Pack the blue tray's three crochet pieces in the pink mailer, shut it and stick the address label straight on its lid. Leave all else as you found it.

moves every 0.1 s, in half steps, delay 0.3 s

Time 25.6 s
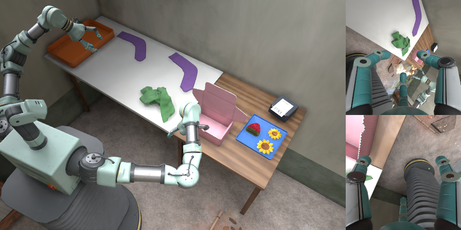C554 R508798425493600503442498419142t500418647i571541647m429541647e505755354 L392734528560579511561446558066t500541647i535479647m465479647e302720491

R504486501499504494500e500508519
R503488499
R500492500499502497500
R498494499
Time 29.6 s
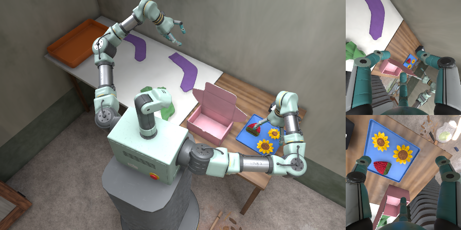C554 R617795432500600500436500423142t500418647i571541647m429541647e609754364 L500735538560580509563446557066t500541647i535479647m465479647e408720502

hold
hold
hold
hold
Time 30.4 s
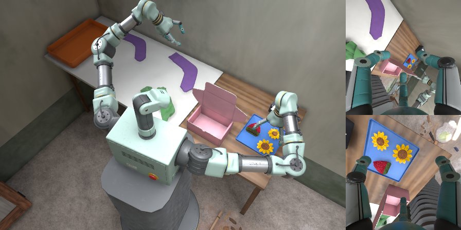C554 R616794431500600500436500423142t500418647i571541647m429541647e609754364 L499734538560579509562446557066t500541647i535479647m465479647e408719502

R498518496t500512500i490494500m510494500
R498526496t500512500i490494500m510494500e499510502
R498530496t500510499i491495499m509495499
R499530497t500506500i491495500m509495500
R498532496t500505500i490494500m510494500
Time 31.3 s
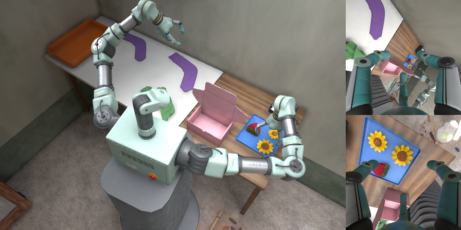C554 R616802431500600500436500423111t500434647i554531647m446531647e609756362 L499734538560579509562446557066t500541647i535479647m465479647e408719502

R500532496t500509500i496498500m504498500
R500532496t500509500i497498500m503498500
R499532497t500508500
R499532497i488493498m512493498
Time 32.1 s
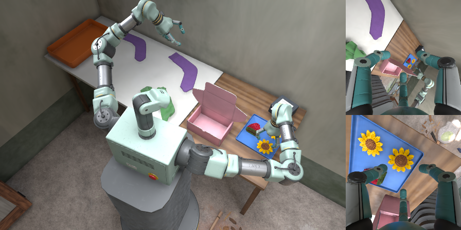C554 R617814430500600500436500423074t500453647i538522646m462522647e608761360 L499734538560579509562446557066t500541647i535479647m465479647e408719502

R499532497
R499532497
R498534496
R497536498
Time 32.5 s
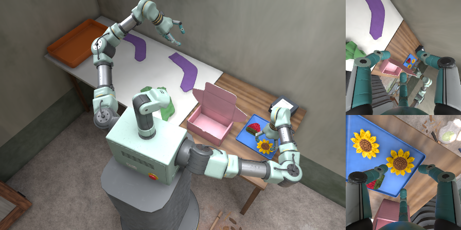C554 R617821430500600500436500423075t500454647i539523646m461523646e608763359 L499734538560579509562446557066t500541647i535479647m465479647e408719502

R497542498
R498546499
R498542499
R498534499
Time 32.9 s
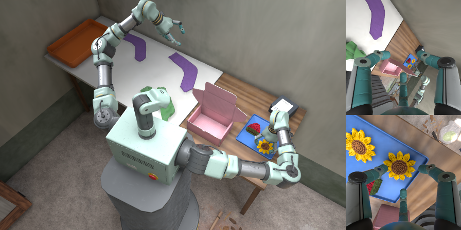C554 R617827429500600500436500423075t500454647i539523646m461523646e607766359 L499734538560579509562446557066t500541647i535479647m465479647e408719502

R497518498
hold
hold
R497502498
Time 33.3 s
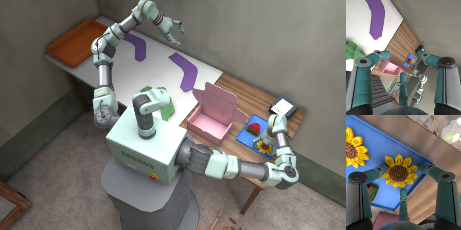C554 R617835430500600500436500423075t500454647i539523646m461523646e606769359 L499734538560579509562446557066t500541647i535479647m465479647e408719502

hold
Ri501500500
Rt500505500i496497500m504498500
hold
Rt500505500
Rt500505500i496498500m504497500
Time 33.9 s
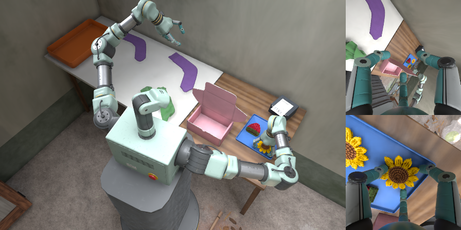C554 R617836430500600501436501423075t500454647i539523646m461523646e606769359 L499734538560579509562446557066t500541647i535479647m465479647e408719502

Rt500505500i496498500m504497500
Rt500505500i496498500m504497500
Rt500505500i496498500m504498500
Rt500505500i496497500m504498500
Rt500505500i496497500m504498500
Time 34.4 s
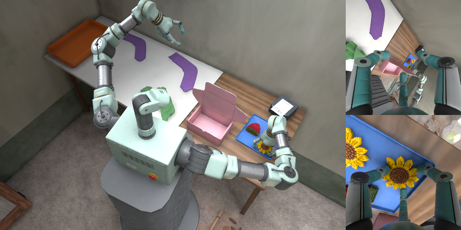C554 R618836430500600501436501423066t500459647i535520646m465521646e606769359 L499734538560579509562446557066t500541647i535479647m465479647e408719502

Rt500505500i496497500m504498500
R495502497497498501500t500505500i496497500m504498500
Rt500505500i496497500m504497500
Rt500500499i496497500m504497500
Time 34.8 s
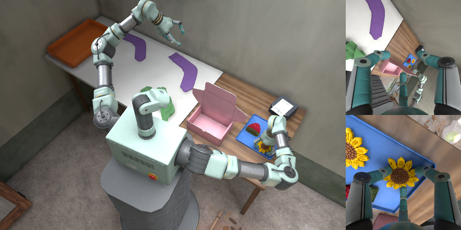C554 R618836430500600501436501423056t500463647i531518647m469518646e606769359 L499734538560579509562446557066t500541647i535479647m465479647e408719502

Rt500499500i495497500m504497500
Ri495497500m504497500
Ri495497500m505498500
Ri495497500m505498500
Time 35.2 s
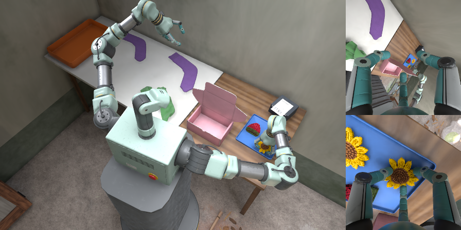C554 R618836430500600501436501423050t500464646i528516647m472516647e606769359 L499734538560579509562446557066t500541647i535479647m465479647e408719502

Ri494497500m505497500
Rm505497500
Ri494497499m505497499
Rt500501500i494496499m506497499
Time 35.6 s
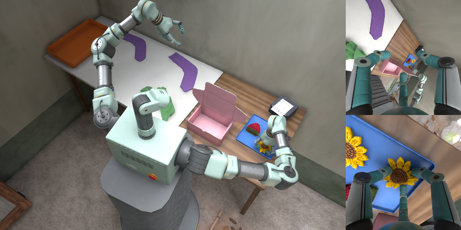C554 R617835430500600500436500423046t500463647i524514647m476514647e606769359 L499734538560579510562446557066t500541647i535479647m465479647e408719502

Ri494496499m506497499
Ri495497500m505497500
Ri495497500m505497500
Rt500501500i495497500m505497500
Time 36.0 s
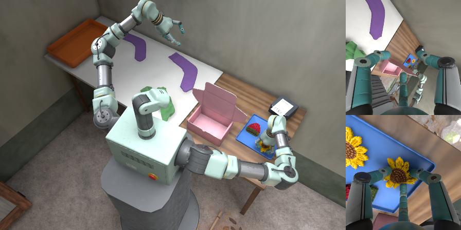C554 R618835430500600500436500423039t500463647i519511647m480512647e606769359 L499734538560579509562446557066t500541647i535479647m465479647e408719502

Ri494497499m506496499
Ri493496499m506496499
Rm506496499
Rt500501500i494497499m506497499
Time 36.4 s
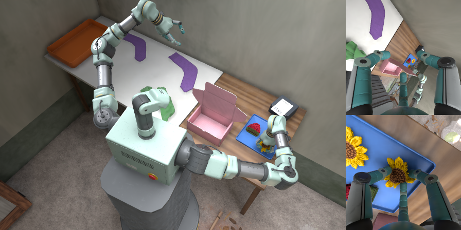C554 R617835430500600500436500423035t500462647i516509648m483510648e606769359 L499734538560579509562446557066t500541647i535479647m465479647e408719502

Ri494497499m506497499
Ri494497499m506497499
Ri494497499m506496499
Ri494497499m506496499
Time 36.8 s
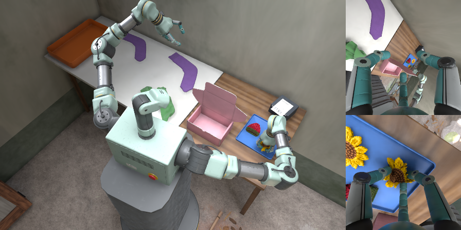C554 R617835430500600500437500423029t500462647i512507648m486508647e606769359 L499734538560579509562446557066t500541647i535479647m465479647e408719502

Ri493497499m502499499
Ri493497499
Ri492496499
Rt500507498i490495494m511494494
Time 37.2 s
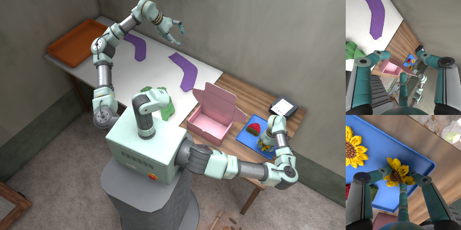C554 R617835430500600500437500423024t500462647i508504648m489506648e606769359 L499734538560579509562446557066t500541647i535479647m465479647e408719502

Rt500519494i478487482m526486484
R496504500500500500500t500529488i468482468m537481470
Rt500527488i466484467m538481468
Rt500520491m537484469
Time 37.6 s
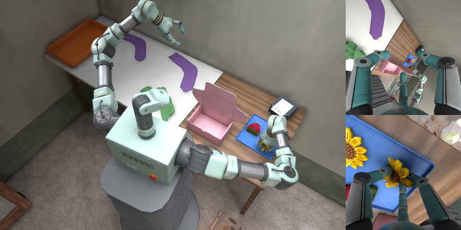C554 R617835429500600500437500423020t500465646i504501647m487505647e606769359 L499734538560579510562446556066t500541647i535479647m465479647e408719502

hold
Ri465489470
Rm537484469
hold
Rt500519491m538484469
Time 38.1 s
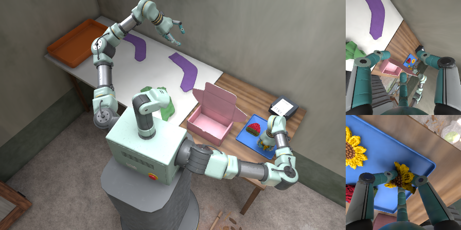C554 R617836429500600500436500423012t500477643i504493644m489500646e606769359 L499734538560579509562446557066t500541647i535479647m465479647e408719502

R498498499
R498486499
R498468499i464489469m538484468
R497446498t500520490
R493430496i464489468m539484467
R489416488
R482404479
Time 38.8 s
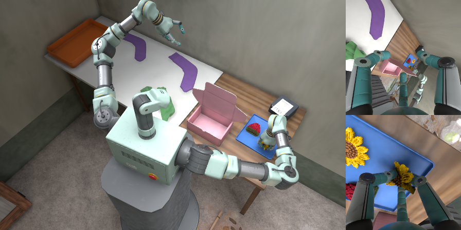C554 R617833429500600500436500423012t500477643i504493645m490500646e606769359 L500734538560579509562446557066t500541647i535479647m465479647e408719502

R476392471i463489467
R473386464
R471386463
R471394463t500521490
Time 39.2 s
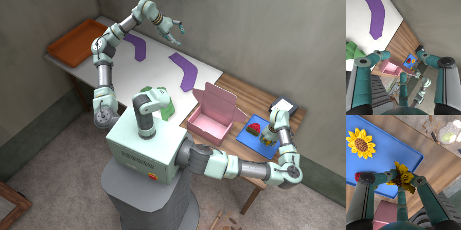C554 R616819427500600500436500423012t500477643i504492645m490500647e607763357 L499734538560579509562446557066t500541647i535479647m465479647e408719502

R476414471
R482436479
R489464488
R494482494i463488467
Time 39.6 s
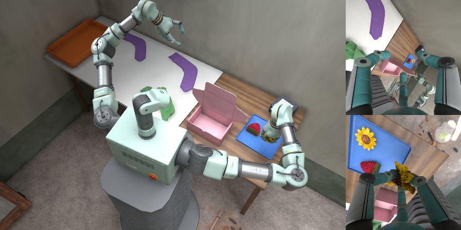C554 R612801421501600500437501423011t500477643i504493645m490500647e608754352 L499734538560579509562446557066t500541647i535479647m465479647e408719502

hold
hold
Rm540483466
hold
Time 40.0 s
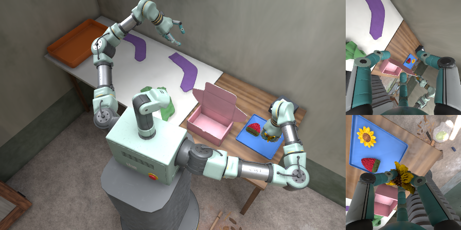C554 R610795419500600500437500423011t500477643i504493645m490500647e608751350 L499734538560579509562446557066t500541647i535479647m465479647e408719502

B499498500
Ri463488466m540483465 B498492500
B497489500
B498492500
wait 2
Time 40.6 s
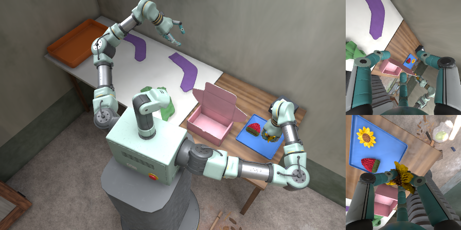C554 R611795419500600500437500423011t500477643i504493646m490500647e609751349 L500734537560579509562446557066t500541647i535479647m465479647e409719501

hold
hold
hold
hold
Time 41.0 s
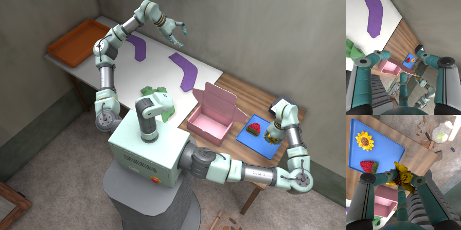C554 R613795416500600500436500423011t500477643i504493646m490500647e611751348 L502734535560579510562446556066t500541647i535479647m465479647e411719500

hold
hold
hold
hold
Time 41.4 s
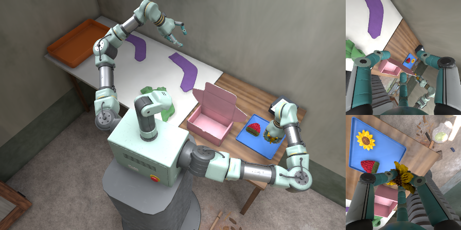C554 R613795417500600500437500423011t500477643i504493646m490500647e611751348 L502734535560579509562446557066t500541647i535479647m465479647e412719500

hold
hold
R484496507
R466496516
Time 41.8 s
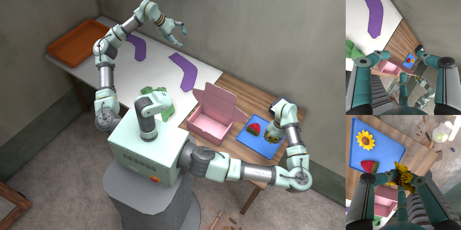C554 R613795417500600500437500423011t500477643i504493646m490500647e611751348 L502734535560579509562446557066t500541647i535479647m465479647e412719500

R438494534500498500500
R415494548
R396494560500496500500
R388494566500496500500e504522599
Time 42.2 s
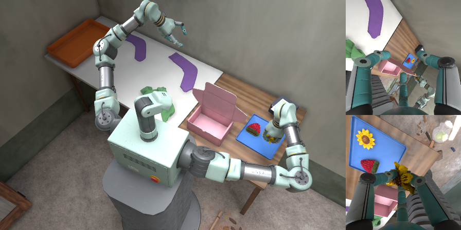C554 R611795418500600500436500423011t500477643i504493646m490500647e611752350 L502734535560579510562446557066t500541647i535479647m465479647e412719500

R383494566500496500500e501512604
R382494568e495504613
R383494566502496501500e488498617
R382494568
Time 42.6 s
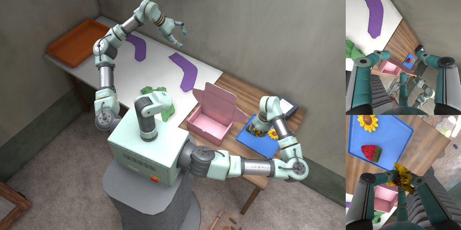C554 R598795426500600500438500422011t500477643i504493646m490500647e612755362 L502734536560579509562446557066t500541647i535479647m465479647e411719500

R383494566502496501500e471504626
R383494566e463502628
R387494564500496500500
R393496558
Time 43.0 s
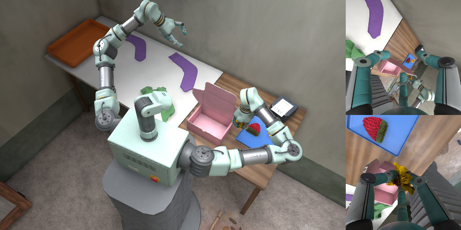C554 R576795439500600500440500420011t500477643i504493646m490500647e611754382 L502734535560579509562446557066t500541647i535479647m465479647e412719500

R414496547e462498587
R437496533502498501500
R465496518
hold
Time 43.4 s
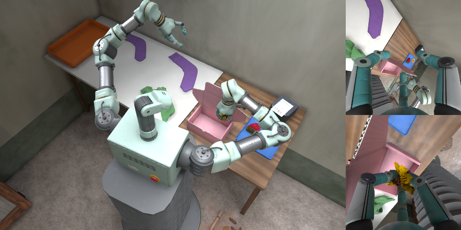C554 R556794450501600500441500419011t500477643i504493646m490500647e604754403 L502734536560579509562446557066t500541647i535479647m465479647e411719500

hold
hold
hold
hold
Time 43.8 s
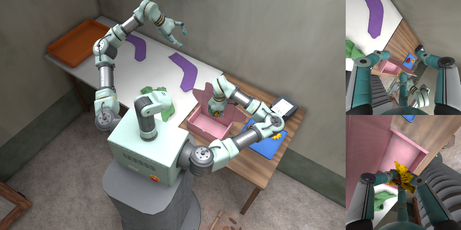C554 R548794455500600500442500419011t500477643i504493646m490500647e600752411 L502734536560579509562446557066t500541647i535479647m465479647e412719500

hold
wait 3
R499512497
R499528497
R499556497
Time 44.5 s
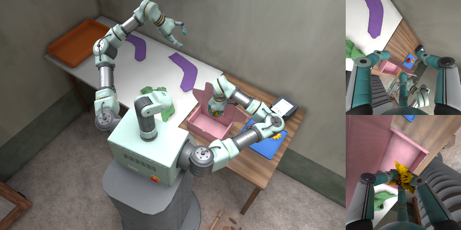C554 R549794455500600500442500419011t500477643i504493646m490500647e600752411 L502734535560579509562446557066t500541647i535479647m465479647e412719500

R499578497
R500598496
R500606496
R500600496
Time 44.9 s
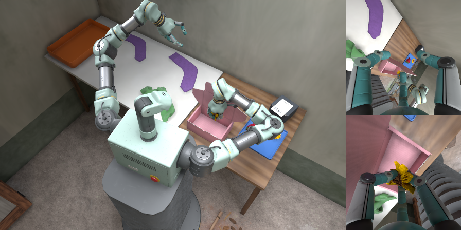C554 R549801455500600500442500419011t500477643i504493646m490500647e600755410 L502734535560579509562446557066t500541647i535479647m465479647e412719500

R499588497500500500500
R499574497
R499564497
R498552496
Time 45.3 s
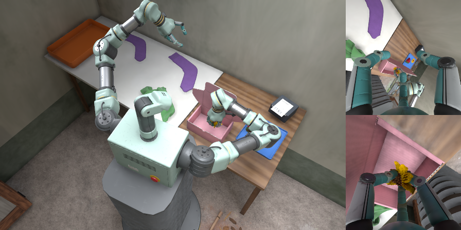C554 R549819455500600500442500418011t500477643i504493646m490500647e600767407 L502734535560579509562446557066t500541647i535479647m465479647e412719500

R498540499
R498524499
hold
hold
